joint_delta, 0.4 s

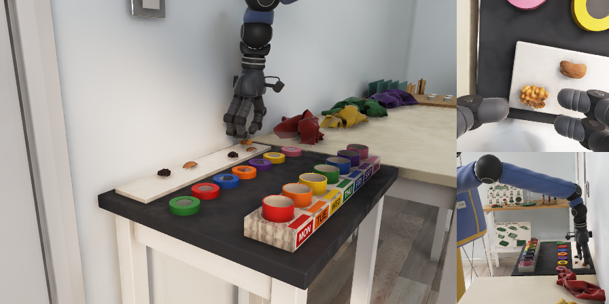R joints 107 15 -121 79 -63 18 38, 917 -36 36, 7 4 -100, -47 88 0, 46, tips 0 -35 158, 15 34 160, -15 33 160. Torso joints 566. Camera 122 525 274, 81 -51 -28, -53 -85 1

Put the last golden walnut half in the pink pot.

R495501502501501492516495t500503501i500496500m500496500
